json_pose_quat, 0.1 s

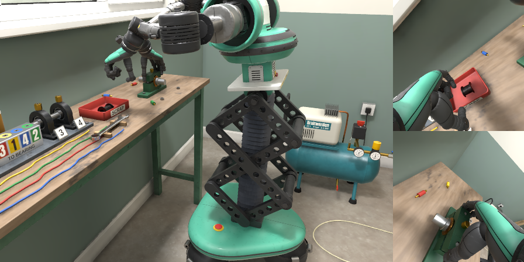R 471 -15 879, -1 -4 -100, 0 -100 4, 96, tips 15 -9 123, 21 113 120, 4 110 125, -12 104 122, -29 104 103. L 439 268 923, 1 0 -100, -100 0 -1, 30, tips 16 -16 107, 16 -78 107, 6 -44 74, -10 -40 66, -21 -39 59. Base. Camera -218 1233 1227, 32 -86 -40, -94 -35 1
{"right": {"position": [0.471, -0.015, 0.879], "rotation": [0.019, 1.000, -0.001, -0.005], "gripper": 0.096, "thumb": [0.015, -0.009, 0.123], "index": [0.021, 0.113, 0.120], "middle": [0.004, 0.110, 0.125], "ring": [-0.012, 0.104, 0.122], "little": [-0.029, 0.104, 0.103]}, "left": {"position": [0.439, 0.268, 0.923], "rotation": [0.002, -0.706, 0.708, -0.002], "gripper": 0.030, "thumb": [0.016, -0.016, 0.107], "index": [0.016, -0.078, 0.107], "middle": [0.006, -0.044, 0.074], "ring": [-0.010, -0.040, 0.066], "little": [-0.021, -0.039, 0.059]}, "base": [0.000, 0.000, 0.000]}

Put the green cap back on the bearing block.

{"right": {"position": [0.470, -0.015, 0.877], "gripper": 0.090, "thumb": [0.013, 0.013, 0.125], "index": [0.020, 0.087, 0.126], "middle": [0.005, 0.090, 0.127], "ring": [-0.010, 0.103, 0.122], "little": [-0.028, 0.104, 0.103]}, "left": {"position": [0.438, 0.268, 0.923], "thumb": [0.016, -0.016, 0.108]}}
